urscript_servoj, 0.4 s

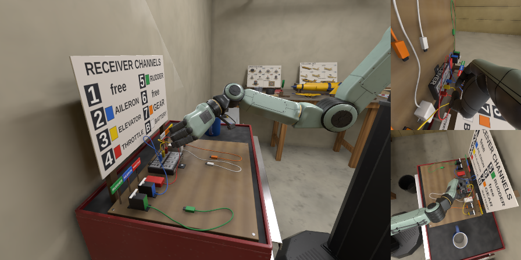R joints 31 23 83 43 -55 -113, 758 -278 73, 69 -48 -55, 59 81 3, 3, tips 22 40 128, 24 73 130, 8 52 89, -13 48 80. Torso joints 769. Camera 888 269 345, -33 -86 -38, -93 37 -2
servoj([0.5423, 0.4040, 1.4484, 0.7471, -0.9615, -1.9699])
rq_move(247)
set_thumb([0.022, 0.040, 0.128])
set_index([0.024, 0.073, 0.130])
set_middle([0.008, 0.052, 0.089])
set_ring([-0.013, 0.048, 0.080])
set_torso([0.769])

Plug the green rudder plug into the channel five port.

servoj([0.4940, 0.4042, 1.5510, 0.5712, -1.0671, -1.4476])
rq_move(248)
set_index([0.024, 0.073, 0.131])
set_middle([0.007, 0.052, 0.089])
